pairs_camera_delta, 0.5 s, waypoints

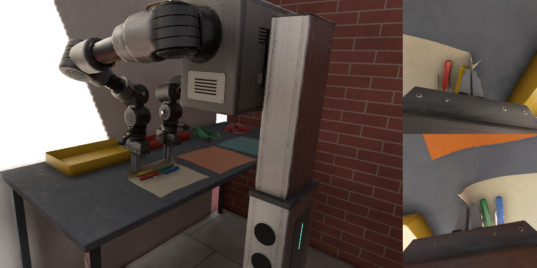R -150 104 1225, -11 95 30, 76 28 -59, 6. L -258 132 1099, -11 95 30, -76 -28 59, 2. Base. Camera 448, 4 -97 -25

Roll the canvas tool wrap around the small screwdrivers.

R: position x=+11 y=-11 z=-11 rotation rx=+3.0 ry=-0.7 rz=+3.2 grip=-1 | L: position x=+11 y=-11 z=-12 rotation rx=+2.8 ry=-0.8 rz=+3.6 grip=-2 | base forward=+0 left=+0 turn_left=+0.0
